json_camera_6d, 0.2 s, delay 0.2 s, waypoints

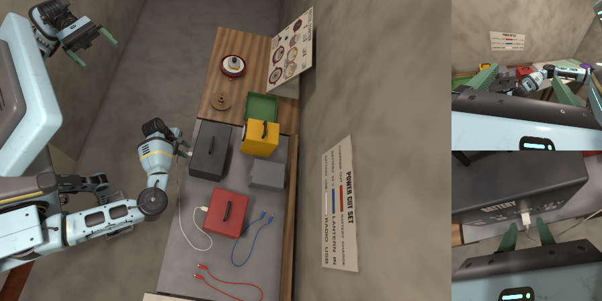R -184 2 1106, 48 43 76, -20 90 -38, 40. L -396 -304 751, 74 67 -9, -66 69 -30, 110. Base. Camera 1912, 11 -37 -92
{"right": {"position": [-0.184, 0.002, 1.106], "rotation": [0.852, -0.032, -0.522, -0.200, 0.903, -0.381], "gripper": 0.040}, "left": {"position": [-0.396, -0.304, 0.751], "rotation": [0.134, -0.279, -0.951, -0.660, 0.691, -0.295], "gripper": 0.110}, "base": [0.000, 0.000, 0.000]}

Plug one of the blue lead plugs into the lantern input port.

{"right": {"position": [-0.190, 0.009, 1.041], "rotation": [0.864, -0.205, -0.460, 0.024, 0.930, -0.368], "gripper": 0.040}, "left": {"position": [-0.396, -0.304, 0.751], "rotation": [0.136, -0.279, -0.951, -0.659, 0.691, -0.297], "gripper": 0.110}, "base": [0.000, 0.000, 0.001]}
